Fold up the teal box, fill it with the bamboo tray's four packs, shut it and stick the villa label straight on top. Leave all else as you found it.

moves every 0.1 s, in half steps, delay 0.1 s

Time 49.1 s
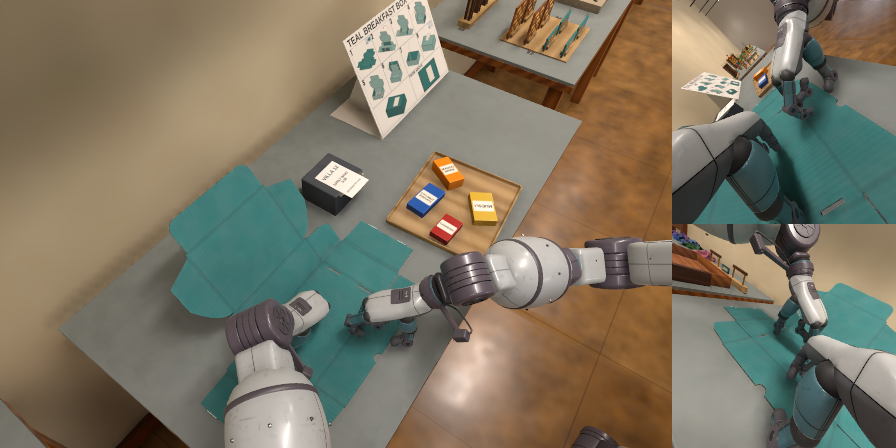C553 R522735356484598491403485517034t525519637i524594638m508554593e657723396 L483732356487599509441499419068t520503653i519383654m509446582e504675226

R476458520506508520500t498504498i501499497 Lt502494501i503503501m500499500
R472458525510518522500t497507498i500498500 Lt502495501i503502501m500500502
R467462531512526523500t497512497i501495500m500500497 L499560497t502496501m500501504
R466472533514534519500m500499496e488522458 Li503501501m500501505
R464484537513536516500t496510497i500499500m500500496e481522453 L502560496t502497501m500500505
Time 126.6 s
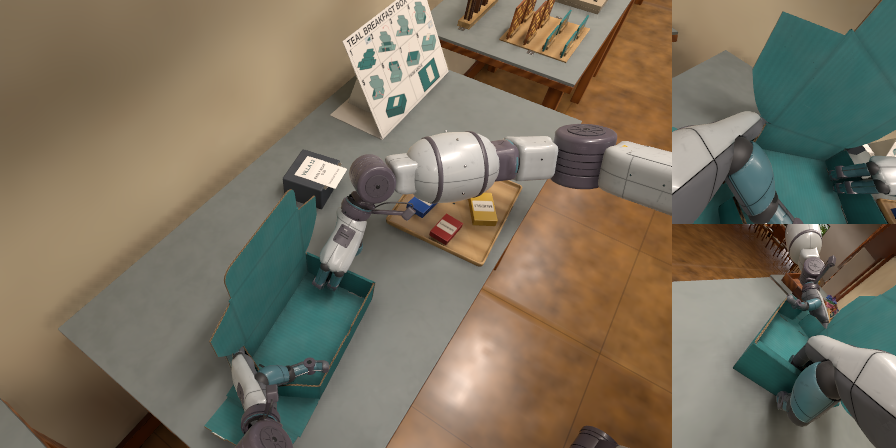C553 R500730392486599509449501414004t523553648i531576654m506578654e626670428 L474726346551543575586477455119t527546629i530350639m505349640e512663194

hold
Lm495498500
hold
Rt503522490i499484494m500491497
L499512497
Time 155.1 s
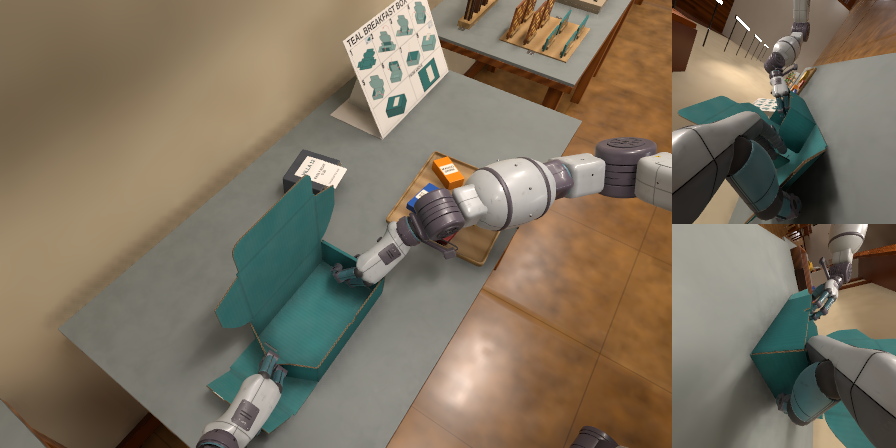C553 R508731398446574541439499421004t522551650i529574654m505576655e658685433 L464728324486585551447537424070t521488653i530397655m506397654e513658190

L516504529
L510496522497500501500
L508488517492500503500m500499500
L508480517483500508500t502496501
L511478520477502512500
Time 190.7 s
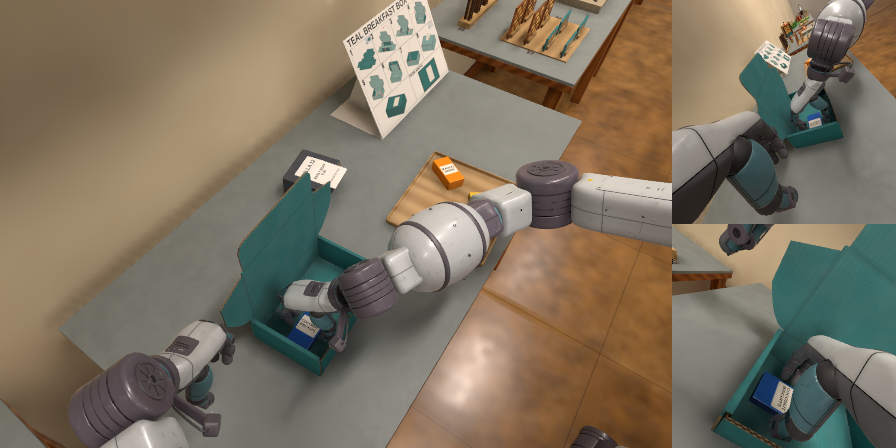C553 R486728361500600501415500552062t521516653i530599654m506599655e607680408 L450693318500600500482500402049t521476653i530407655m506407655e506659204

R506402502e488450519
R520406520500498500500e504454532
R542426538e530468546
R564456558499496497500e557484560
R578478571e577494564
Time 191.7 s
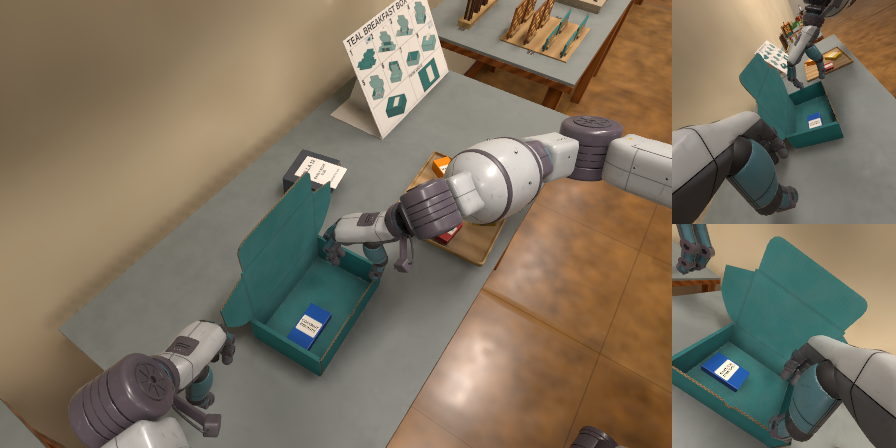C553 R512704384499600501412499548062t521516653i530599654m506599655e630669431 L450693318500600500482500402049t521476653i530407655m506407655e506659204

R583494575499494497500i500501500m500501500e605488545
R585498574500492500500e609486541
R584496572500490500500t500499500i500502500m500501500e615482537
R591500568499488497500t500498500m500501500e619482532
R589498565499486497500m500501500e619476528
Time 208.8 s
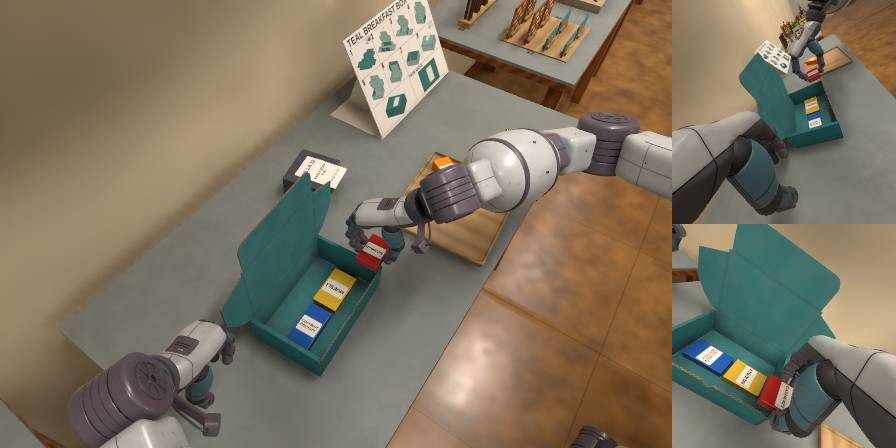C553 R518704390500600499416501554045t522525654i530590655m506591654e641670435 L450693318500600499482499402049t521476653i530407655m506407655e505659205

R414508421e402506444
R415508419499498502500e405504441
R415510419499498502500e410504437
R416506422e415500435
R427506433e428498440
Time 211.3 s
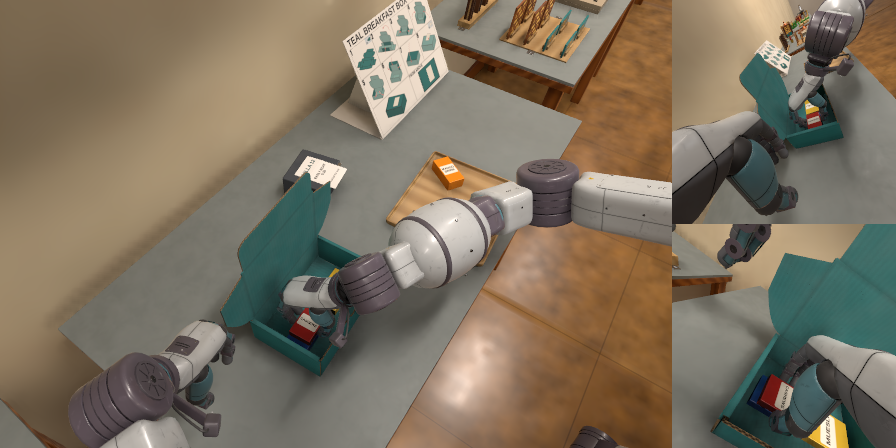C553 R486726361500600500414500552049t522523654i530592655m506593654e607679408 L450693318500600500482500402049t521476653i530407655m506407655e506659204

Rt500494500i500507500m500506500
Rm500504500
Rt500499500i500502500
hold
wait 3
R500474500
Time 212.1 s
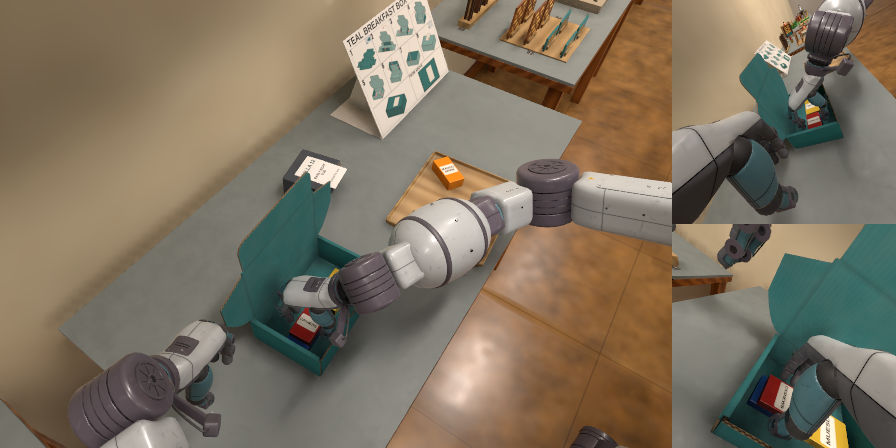C553 R486726361500600500414500552060t522518654i530598655m506598655e607679408 L450693318500600500482500402049t521476653i530407655m506407655e506659204

R501444503
R503414508e490458518
R513408516e497452527
R532426542500496500500
R552458571500494500500
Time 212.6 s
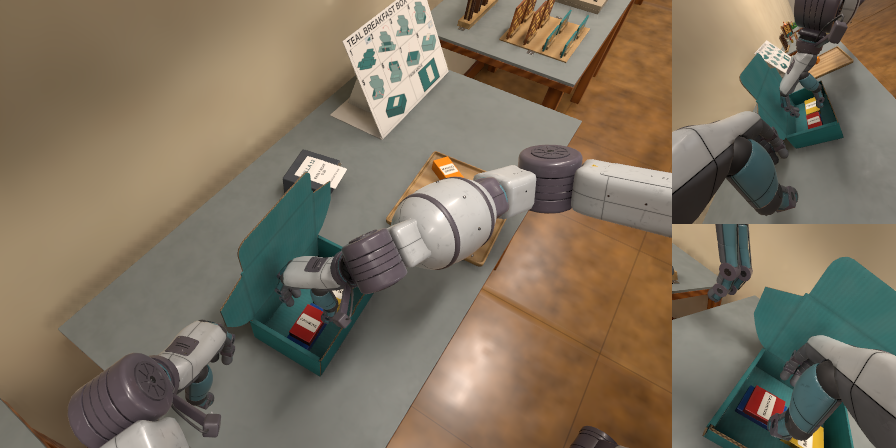C553 R487711362500600500414500552060t522518654i530598655m506598655e606672412 L450693318500600500482500402049t521476653i530407655m506407655e506659204

R564484593501492498500e581492570
R567492597499492497500e586490568
R566494594498492499500e590490563
R567496592500494500500e593492558
R567496592500494500500e594490554
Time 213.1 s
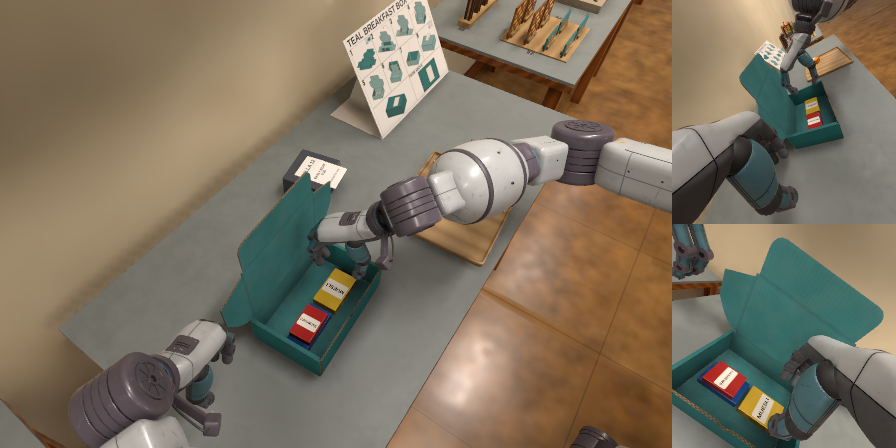C553 R504705385499600500411500545060t522518654i530598655m506598655e625669428 L450693318500600500482500402049t521476653i530407655m506407655e506659204

R567494592501492498500e594488550
R567494592499490497500e596486544
R567496592498488499500e600484541
R569498591500482500500e603482538
R570500589500478500500t500499500m500501500e606480533
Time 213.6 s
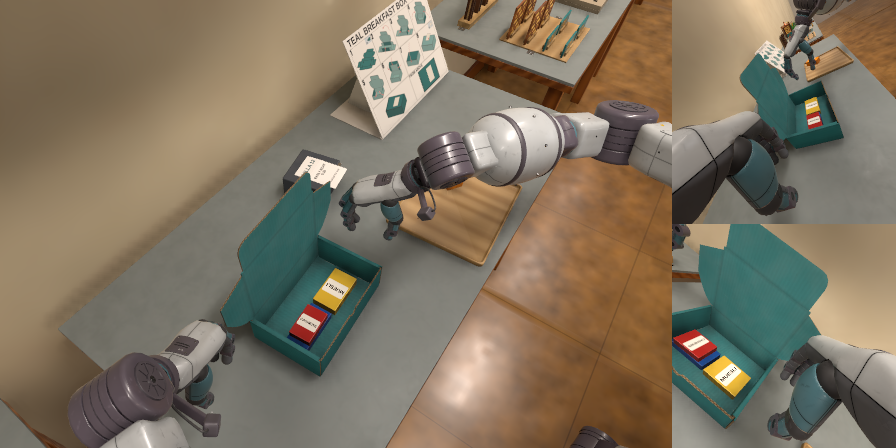C553 R521703408500600500407500538060t522518654i530598655m506598655e649666440 L450693318500600500482500402049t521476653i530407655m506407655e506658204

R570498589500474500500e604476528
R570498589498472499500i500501500e602474522
R573502588498470499500e597476518
R572500590500468500500m500501500e590476513
R572502590500468500500e584476508
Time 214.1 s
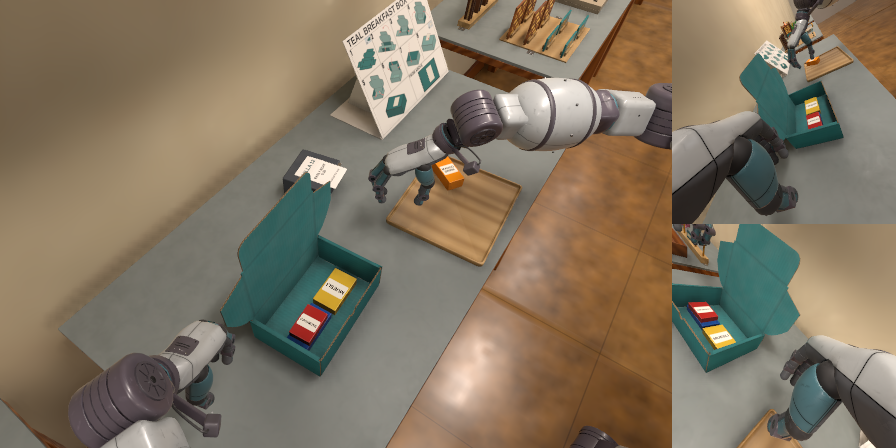C553 R539703430500600500401500514062t522517654i530599655m506599655e675660446 L450693318500600500482500402049t521476653i530407655m506407655e506659204

R571502588498468499500t500499500
R573502588498470499500
R573508588500470500500
R571514588500470500500
R570524585501472498500
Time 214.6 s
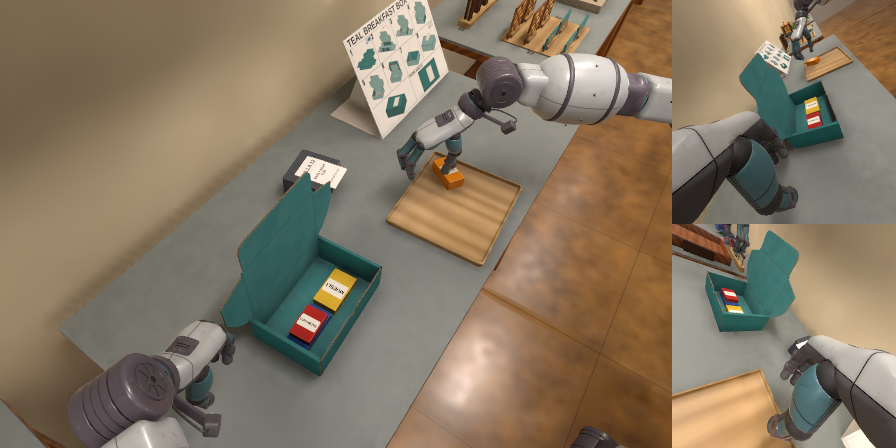C553 R558704452499600500401499486063t522516654i530599655m506600655e694656447 L450693318500600500482500402049t521476653i530407655m506407655e506658204

R569534582501474498500e532498496
R566540579501476498500e526500496
R556538568500480500500e517504496
R543532551500484500500
R526518531
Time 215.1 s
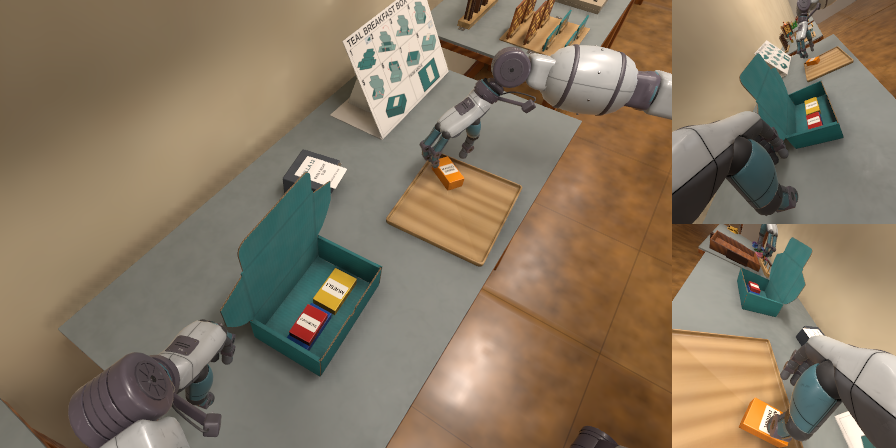C553 R574712471499600500406499466063t522516654i530599655m506600655e703656446 L450693318500600500482500402049t521476653i530407655m506407655e506658204

hold
R500498500501500498500
R499500497
hold
R501516498
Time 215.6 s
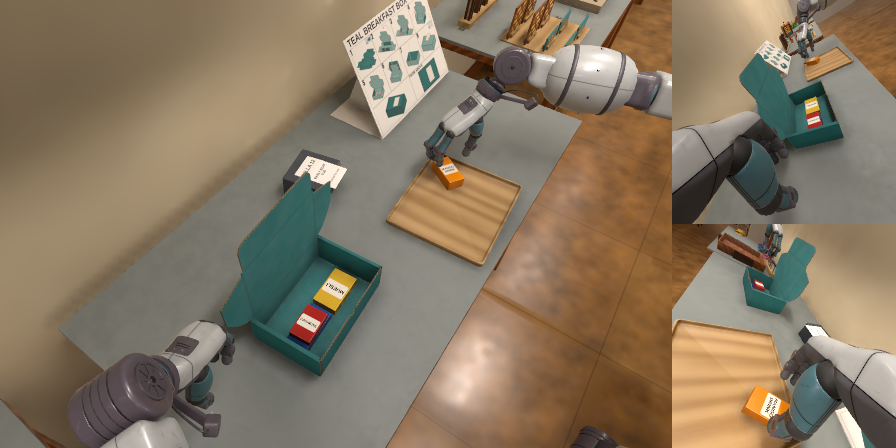C553 R577714474500600500407500464063t522516654i530599655m506600655e703656445 L450693317500600500482500402049t521476653i530407655m506407655e506658204

R502540494
R505560493
R502564494
R501550498
hold
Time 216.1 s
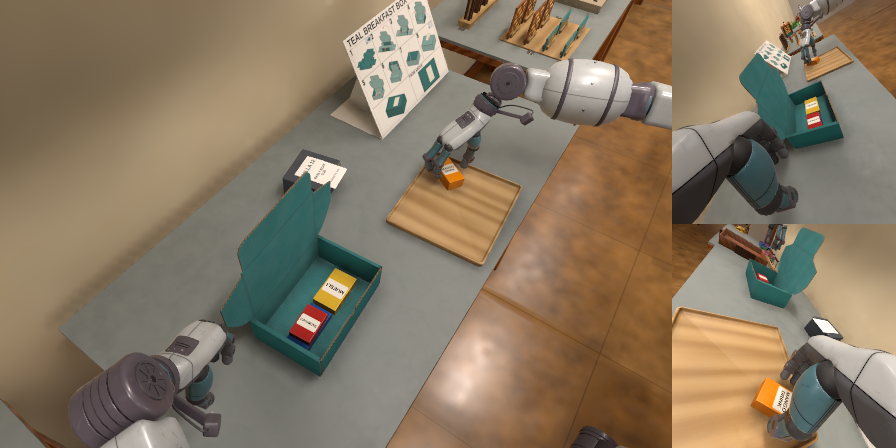C553 R577725472500600500407500464063t522516654i530599655m506600655e703660444 L450693318500600500482500402049t521476653i530407655m506407655e506658204

R500504500
hold
R500500500t500502500i500499500m500499500
Rt500505499i500496499m500498499
R499502502t500503500i500497500m500497500
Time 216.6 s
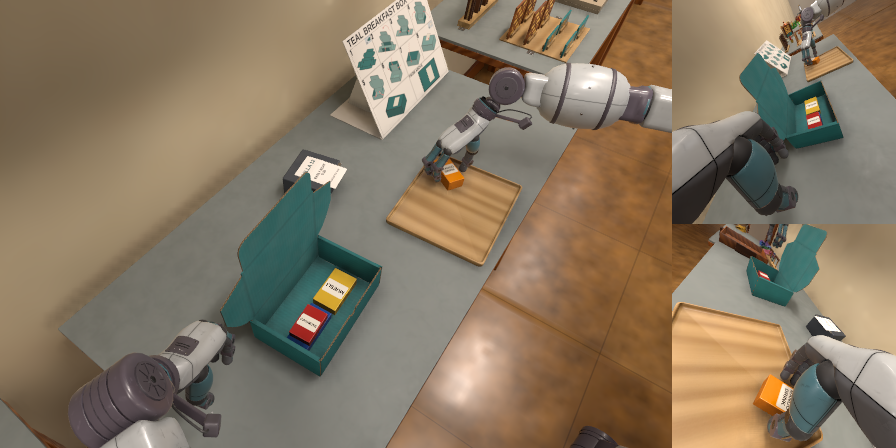C553 R577727472500600500407500464062t522517654i530599655m506599655e703662444 L450693317500600500482500402049t521476653i530407655m506407655e506658204

R500502500t500501500i500499500m500499500
Rt500504500i500497500m500498500
Rt500502500i500498500m500498500
Rt500502500i500498500m500499500
Rt499499500i500501500m500499500
Rt499502500i500498500m500497500
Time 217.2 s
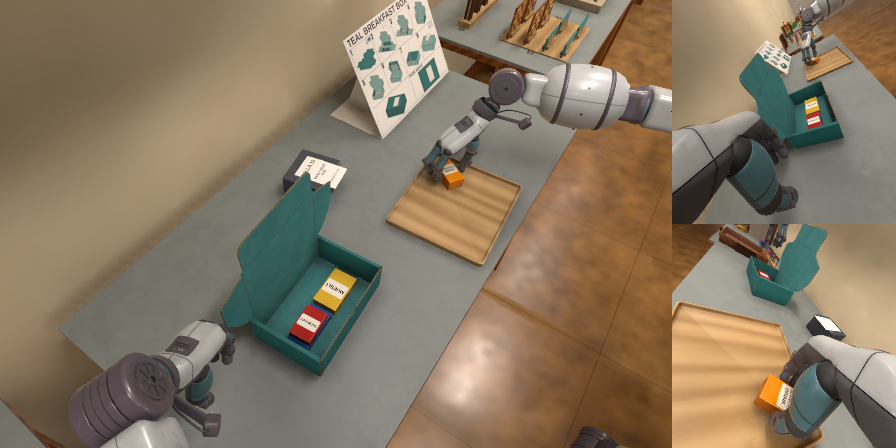C553 R577727473500600500407500464053t521522654i530594655m506595654e703662444 L450693318500600500482500402049t521476653i530407655m506407655e506658204

Rm500499500
Rt500506499i500495500m500499500
Rt500501500i500499500m500498500
Rt500503500i500498500m500499500
Rt501506499i500496499m500497500
Rt501508499i500495499m500497500
Rt500508499i500495499
Ri500495499m500498499
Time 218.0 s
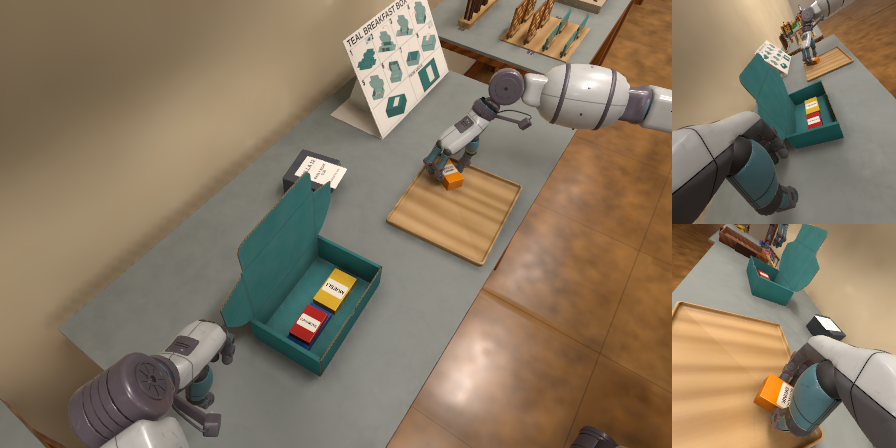C553 R577727473500600500407500464043t522527653i530590654m506591654e703662444 L450693318500600500482500402049t521476653i530407655m506407655e506658204

Ri500494499
Rt501507499m500497500
R500500500
hold
hold
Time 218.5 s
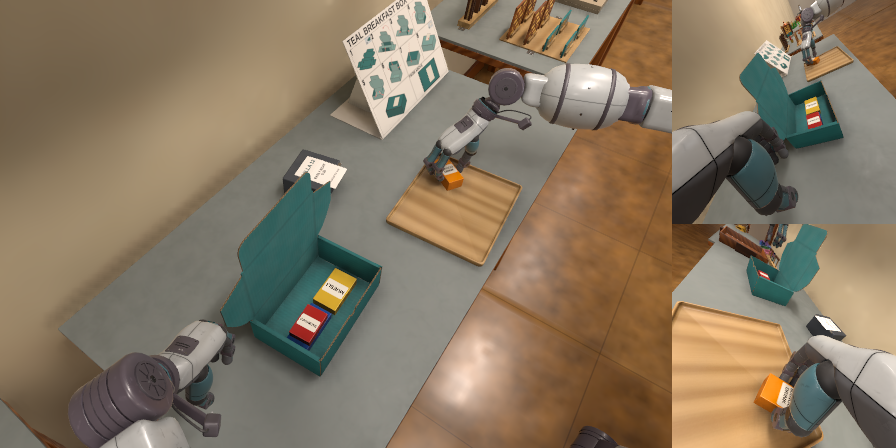C553 R577727473500600500407500464042t521528653i530589654m506590654e703662444 L450693318500600500482500402049t521476653i530407655m506407655e506658204

hold
hold
R502500501
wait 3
R500472500e502482505
R499442497
R488412488500504500500
R475412467500510500500
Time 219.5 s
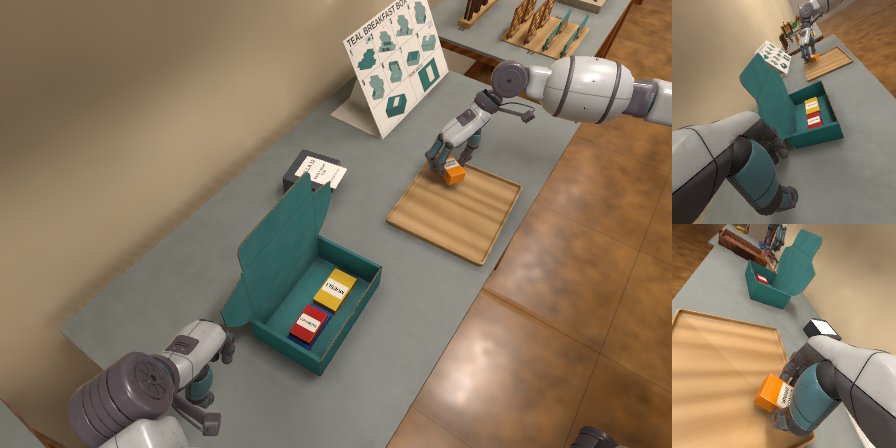C553 R577720473500600500407500464042t521528653i530589654m506590655e704659445 L450693318500600500482500402049t521476653i530407655m506407655e506658204

R452432444500518500500
R435462424500526500500e480488506
R425486411498530499500e469496506
R424486410500530500500
R424490408499530502500
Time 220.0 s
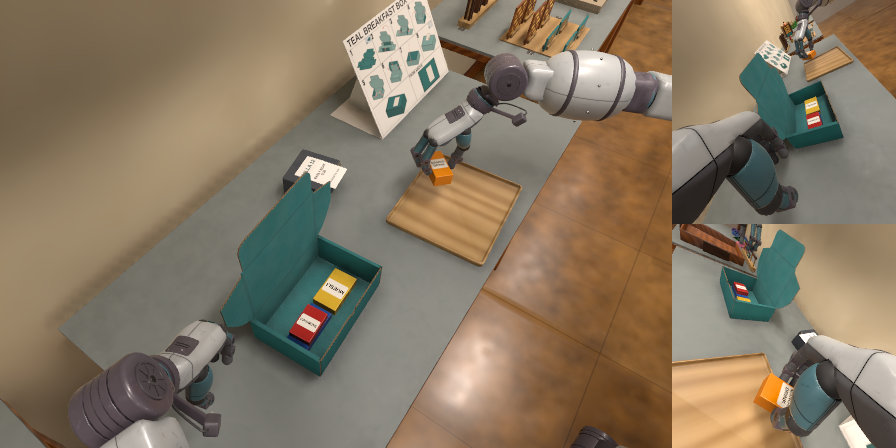C553 R563708456501600500401501483042t521528653i530589654m506590655e700655446 L450693318500600500482500402049t521476653i530407655m506407655e506658204

R426488409499532502500
R426490409499532502500
R426488409500530500500e424514500
R424490410500530500500e417514496
R424490410500530500500e407518492
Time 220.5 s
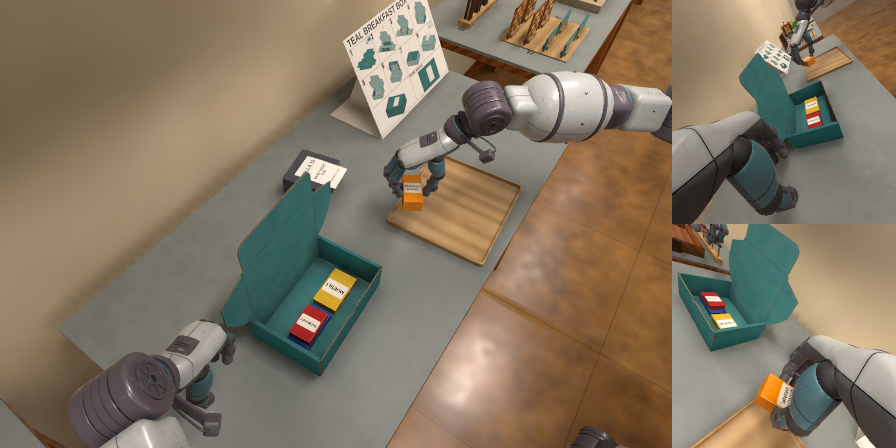C553 R544705434501600500401501510042t521528653i530589654m506590655e684659447 L450693318500600499482499402049t521476653i530407655m506407655e506658205

R424490408500530500500e402522486
R426490409502530501500e395522481
R425492411502528501500e391520474
R424500408500524500500e390522467
R424504410500522500500e390520461
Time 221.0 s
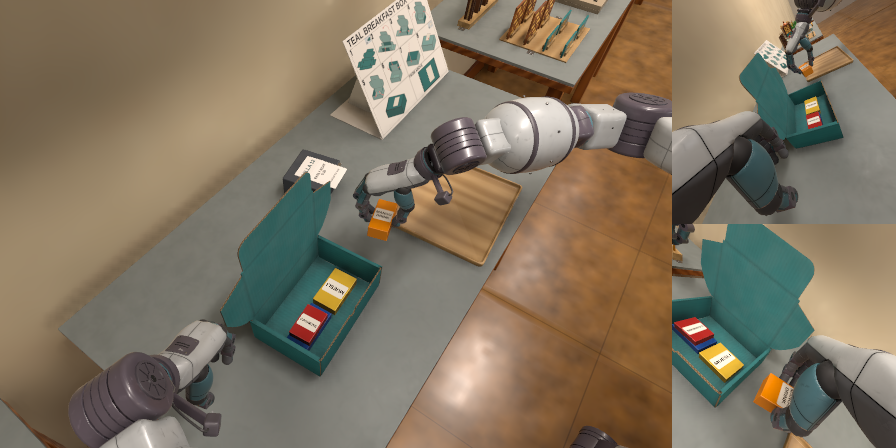C553 R524704411500600500406500535042t521528653i530589654m506590655e659664443 L450693318500600499482499402049t521476653i530407655m506407655e505659205

R424508410502518501500e390518457
R425512411502516501500e394518452
R429512412500514500500e399518447
R437508425500512500500e415512450
R451510442502508501500e435508459
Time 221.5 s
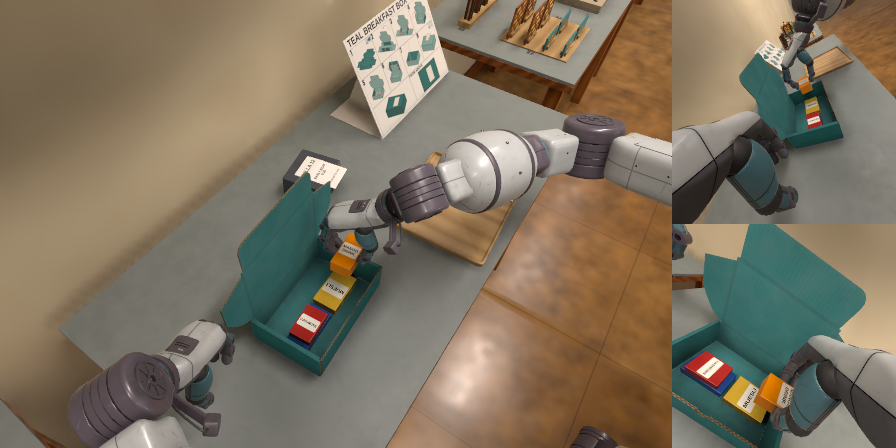C553 R507706391500600499412501548042t521528653i530589654m506590655e632668432 L450693318500600499482500402049t521476653i530407655m506407655e505659205

R472506468
R491502490
R500498500499502502500
hold
R500500500500500500500
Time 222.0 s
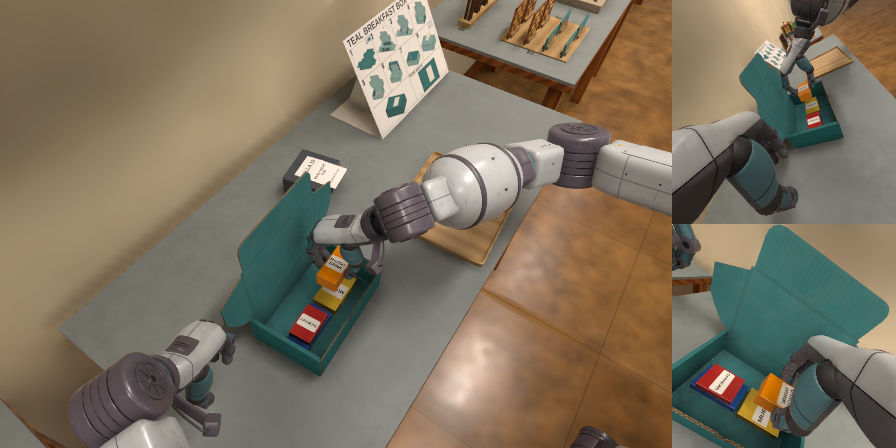C553 R500707383500600500415500552042t521528653i530589654m506590655e623669426 L450693318500600500482500402049t521476653i530407655m506407655e506658205

R500512500
R499534502
R501554503
R499562502500502500500e509526493
R500556500
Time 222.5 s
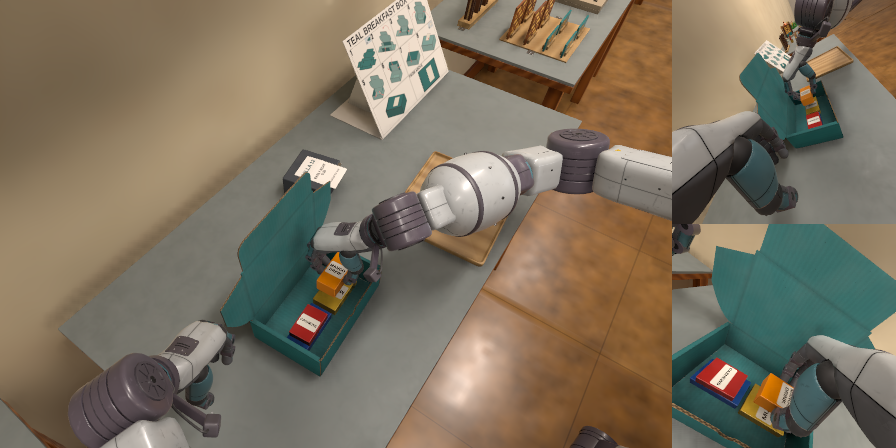C553 R500715384500600500414500552042t521528653i530589654m506590655e624673425 L450693318500600500482500402049t521476653i530407655m506407655e506658204

R500540500
R500522500t500504500i500497500m500499500
R500508500t500501500i500499500m500499500
Rt500499500i500501500m500501500
hold
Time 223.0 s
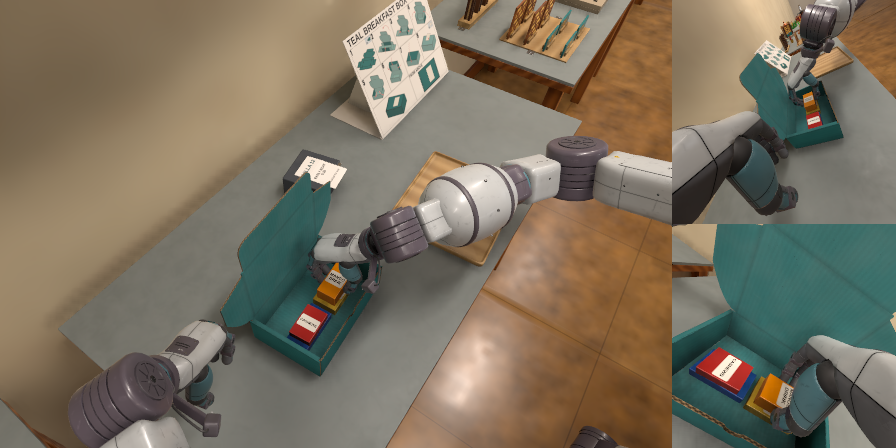C553 R500722384500600500415500552044t521526653i530590655m506590655e625676424 L450693318500600500482500402049t521476653i530407655m506407655e506658204

Rt500499500i500501500m500502500
Ri500501500
Rt500495500i500505500m500505500
Rt500494500i500506500
Ri500504500
Rt500498500
hold
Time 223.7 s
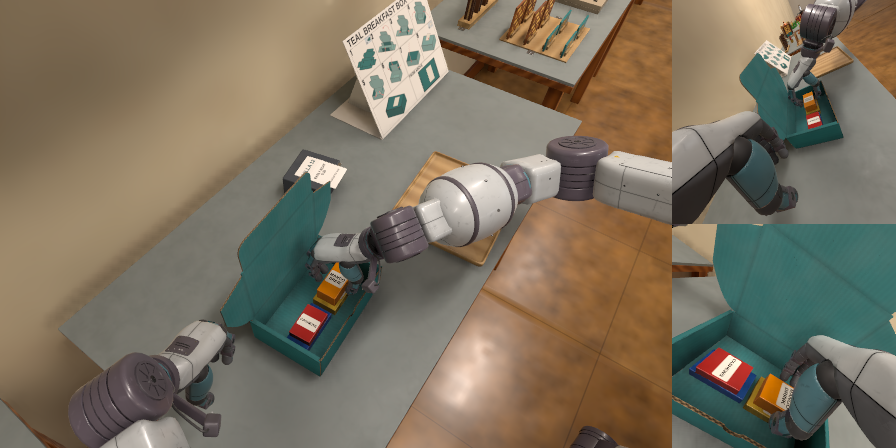C553 R500722384500600500415500552056t521520653i530596654m506596655e625676424 L450693318500600500482500402049t521476653i530407655m506407655e506658204

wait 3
R500474500 L516492518501512503500t501501500
R502444501 L534484537503526503500i500499500m500499500
R511414509500494500500e502456525 L548480551504534506500
R527412523503486499500e519450537 L552480555504536506500t500501500
R547422542504476500500e552452551 L553478558504538506500
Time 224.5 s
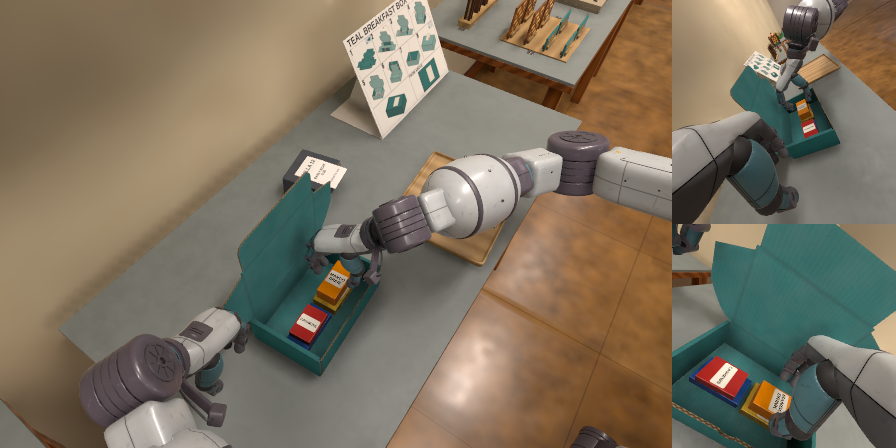C553 R501713384500600500414500551056t521520653i530596654m506596655e624672426 L455691323498600501468501405050t522477653i530406655m506406655e504660209

R565444557504468500500e580460557 L553476558503538503500t500501500m500499500
R573460567505462498500e596464559 L553478558503538503500t500501500
R574464569505460498500e601466555 L553478558502538505500t500501500i500499500
R573464569505460498500e601466548 L551478557504538506500t500501500
R573464567504462500500e602464542 L550478556504538506500t500501500i500499500m500499500
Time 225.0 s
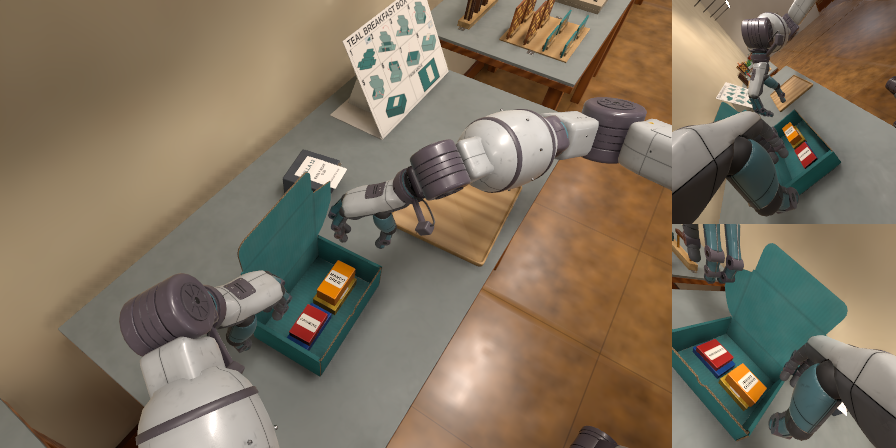C553 R516698397500600506403498526056t521520653i530596654m506596655e643662439 L469685338494600506439501421052t521478653i530406655m506405655e500664223

R575464568504462500500e602462536 L550480555503538503500
R575464568505462498500 L552478555503538503500t500501500i500499500
R574462569505462498500 L551476557504538506500
R573466567505462498500 L550480556504538506500t500501500e489496570
R574466569504460500500 L547482553502534505500
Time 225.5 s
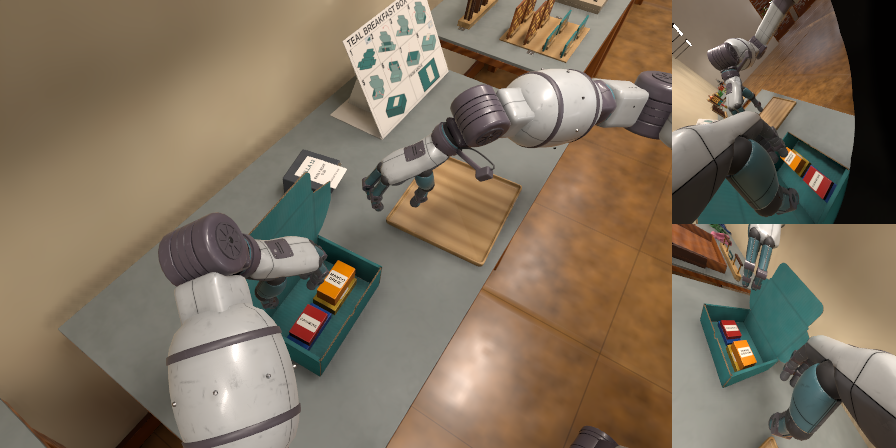C553 R534688414498599511400498493056t521520653i530596654m506596655e668653447 L481680353493599512416500446054t521479653i530405655m506404655e497666240

R574464569505460498500 L542482544503530503500
R574464569505462498500 L527488527501518503500
R572464566505464498500e568470504
R564468558505466498500 L498500499
R552474546504472500500 L497502497501500498500
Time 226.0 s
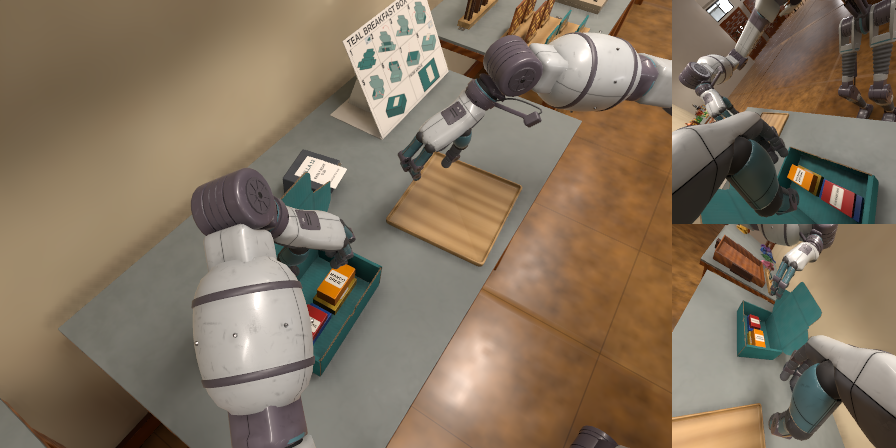C553 R553679431494599515408500460056t521520653i530596654m506596655e688646450 L490676362492599515407498464054t521480653i530404655m506404655e496665252

R529488528503484499500 L498502499
R511498514
hold
hold
hold
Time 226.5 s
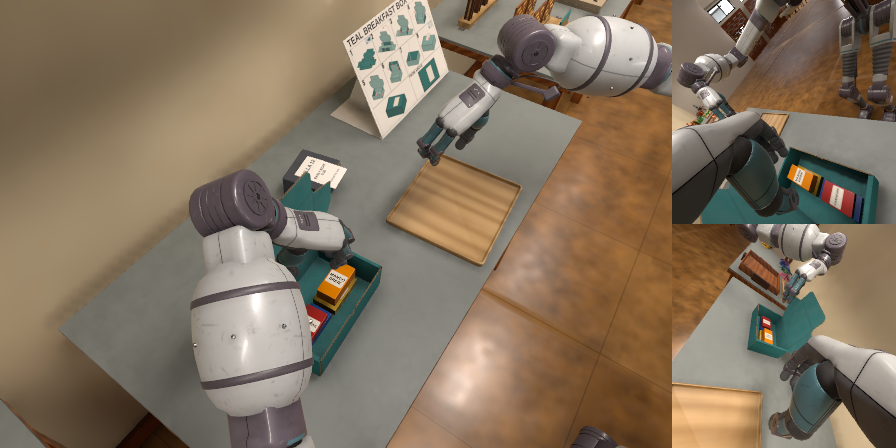C553 R560676437492598516414501449056t521520653i530596654m506596655e694644449 L490676362493599515407499464054t521480653i530404655m506404655e496665252

hold
hold
B500498503
B500493508
B501488514
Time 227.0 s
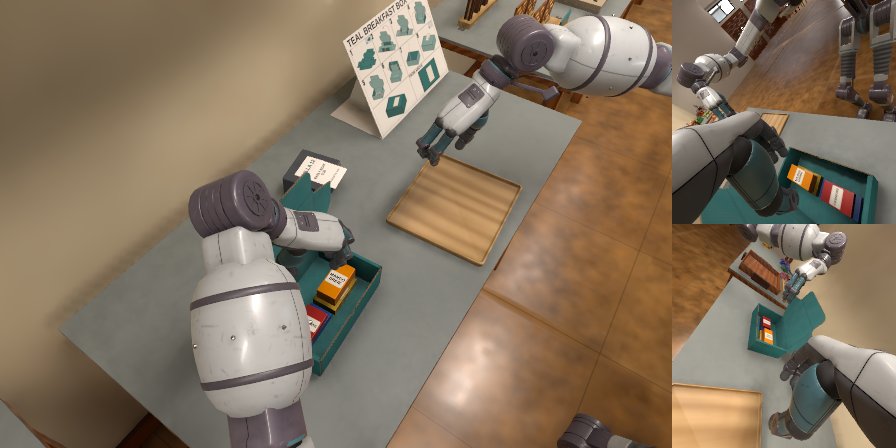C553 R560676437492598516414502448056t521520653i530596654m506596655e694644450 L489676361493599515407499464054t521480653i530404655m506404655e496665252

B501483520
B502479526
B502475532
B503471536
B503468540
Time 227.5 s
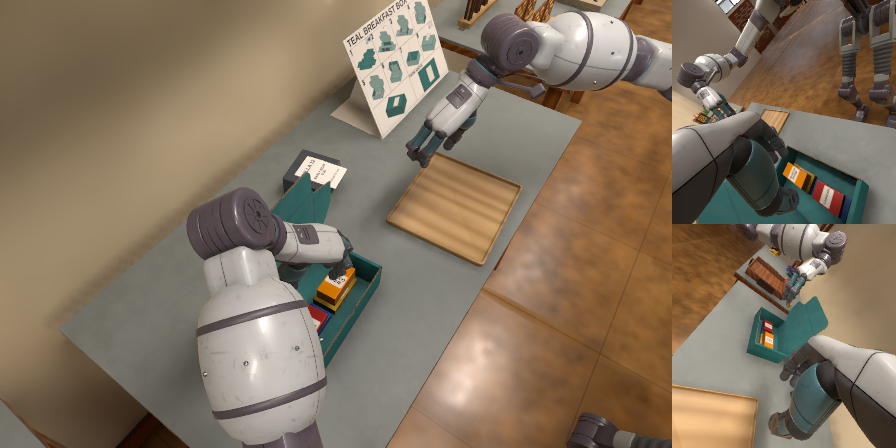C553 R553676436491598515419502441056t521520653i530596654m506596655e687644459 L489676354491599515410499456054t521480653i530404655m506404655e504665246

B503465543
B503463546
B504461549
B505460550
B505460551
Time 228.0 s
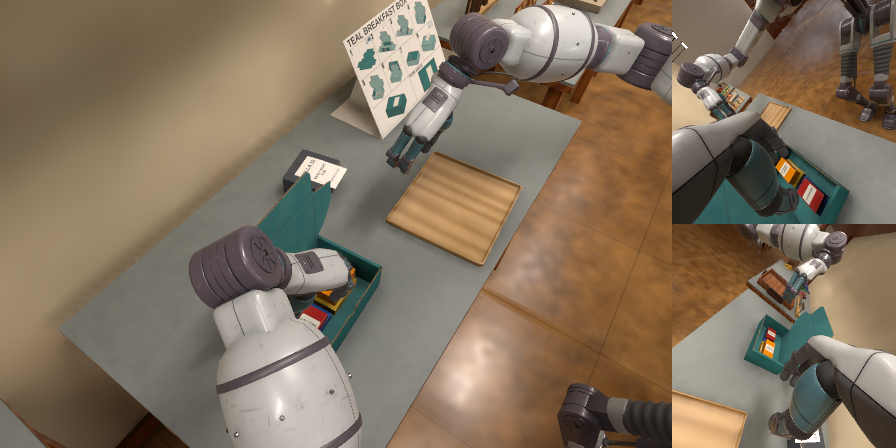C553 R542676433489598514428502430056t521520653i530596654m506596655e669644475 L490676343489599514417499444054t521480653i530404655m506404655e522665238

B504460550
B504461549
B503462547
B503464545
B503467542
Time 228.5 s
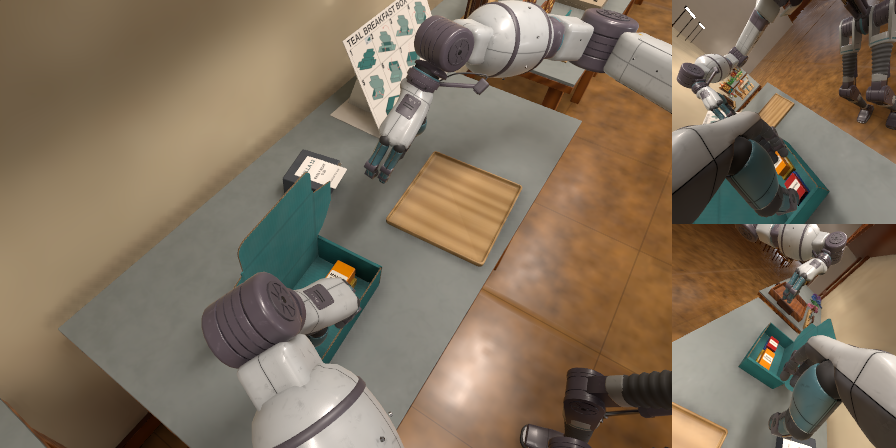C553 R527676426486598511443502418056t521520653i530596654m506596655e647644491 L494676328487599511430499429054t521480653i530404655m506404655e543665231

B503470538
B503473534
B502477529
B501482523
B501487517
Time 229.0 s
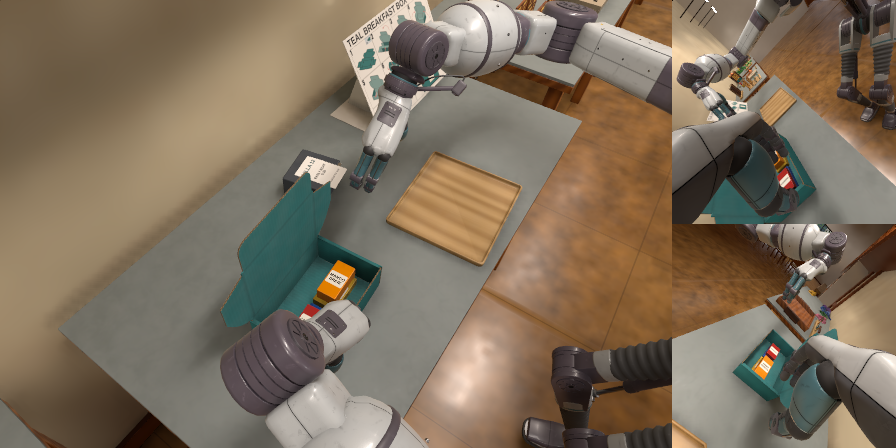C553 R519676420485598510453502412056t521520653i530596654m506596655e628644500 L498676319486599509439499421054t521480653i530404655m506404655e560665228

B501491511
hold
hold
hold
hold
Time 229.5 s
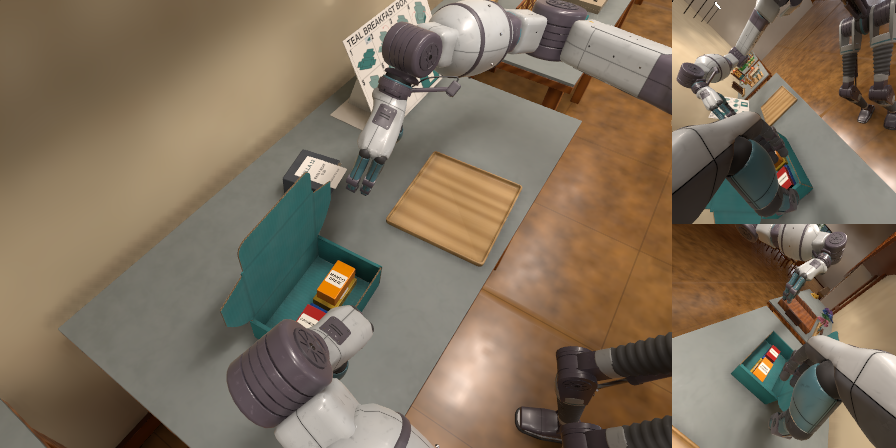C553 R517676419485598509456502410056t521520653i530596654m506596655e623644502 L499676317486599509441499419054t521480653i530404655m506404655e564665228

hold
hold
R485502495504492502500 L481502518499506502500t500501500i500499500m500499500
R468504488507482503500t500499500i500501500m500501500 L460502537499514506500
R455504483510476502500 L438504558499522508500t500501500m500499500
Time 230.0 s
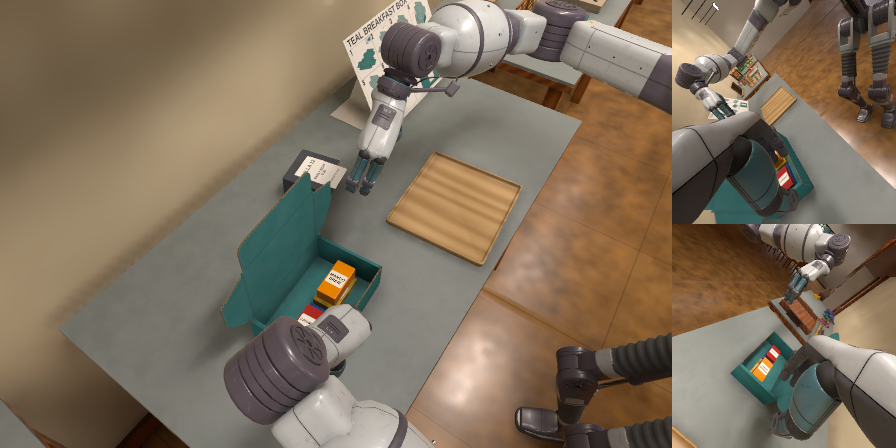C553 R516675418484598510459503409056t521520653i530596654m506596655e622644501 L497676319485598509439498421055t521480653i530404655m506404655e563665229

R454508486510476502500 L425506568498526510500t500501500i500499500m500499500
R454506486509476504500 L420504574497528512500t500501500
R456504485509476504500t500499500i500501500m500501500 L422502575496530514500t500501500i500499500m500499500
R457502483509476504500 L422500575498530514500t500501500
R457502483510476502500 L422502575498528514500t500501500i500499500m500499500e454450606
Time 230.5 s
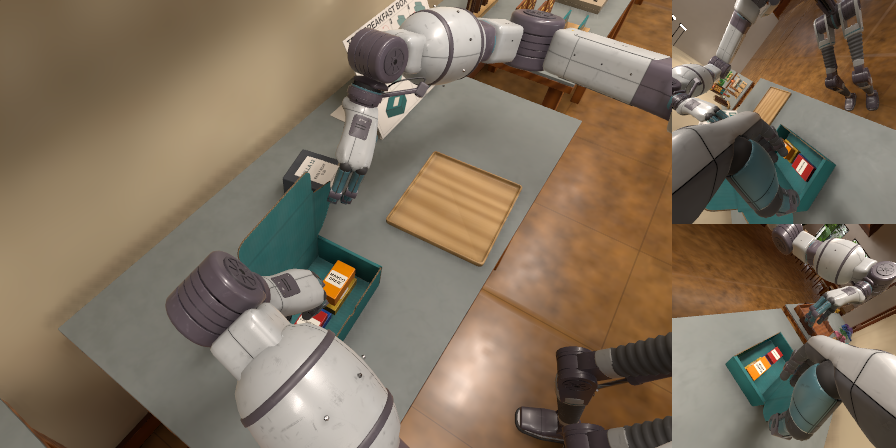C553 R504677415479597514479509403059t521519653i530597654m506598655e609645493 L478677336479597513422492438058t521481653i530403655m506403655e549660253

R456506485510476502500 L420504574498528514500t500501500e459444609
R456504485511476505500t500499500i500501500m500501500 L421502571495528515500t500501500i500499500m500499500e467440612
R458504486511476505500 L432502562496524514500e474444604
R463502486509478504500 L448500549497518512500
R476502490 L471500527499510508500
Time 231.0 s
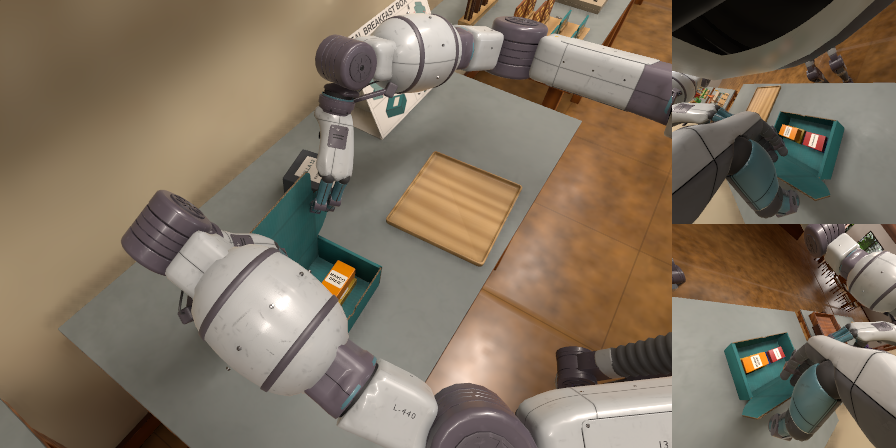C553 R493678411473595517500518402060t521518653i530598654m506599655e597644484 L459678354474595517411483458060t521482653i530402655m506401655e540646281

L487498510
hold
hold
hold
R497526501499500497500e501506498 L499528502499498497500
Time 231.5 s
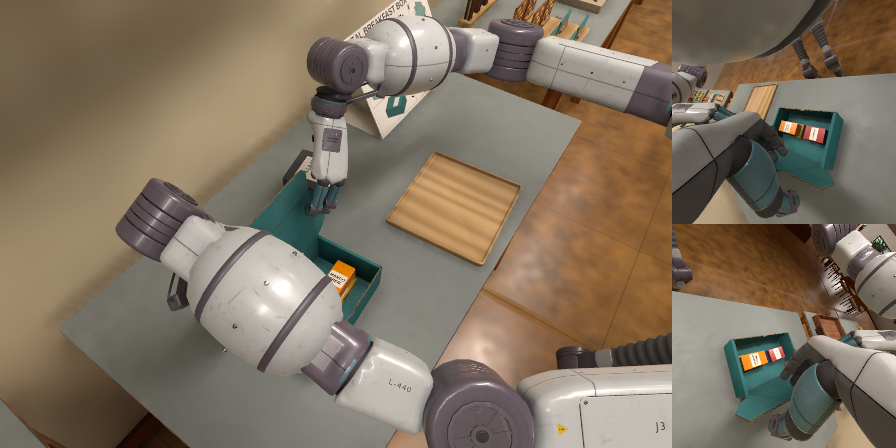C553 R491678410472594518503519402061t521518653i530598654m506599655e594644481 L456678356472594517410480460060t521482653i530402655m506401655e539642288

R495550502495500496500t500501500i500499500m500498500e500518496 L499552502499494493500t500499500i500501500
R494558499493508495500e506524501 L500560500500488491500m500501500
R494542499492518499500t500502500i500498500 L500544500501480492500t500498500i500502500m500502500
R502518496490526502500i500499500 L504520500505474493500t501497500m500501500
R507502494489530504500t501507499i500496500m500498499 L508502497509468495500t501493499i500504499m500503499
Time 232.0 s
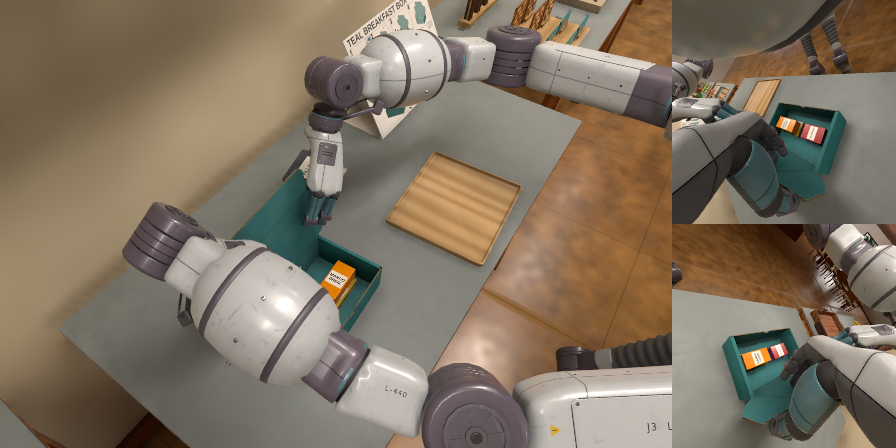C553 R489688410476596515496515401059t520518653i530597654m506597655e595648481 L456689356476596515414486451058t521481653i530403655m506402655e540647289

R511496494491532505500t502517498i499490499m500494499 L509496493509466495500t501492499i500505499
R511496494491534505500t503528495i499483498m500491498 L509496493511466496500t502492499i500505499m499505499
R511496494491536507500t504529493i500483496m500489497 L508496492511466494500t502493500i500504500
R512496492491534507500t504527492i500486496m500487497 L511496494511466494500t502492500i500503500m499505499
R511494490491532507500t503520494i500489497m500487498 L513494495511468496500t502491499i500504500m499505499
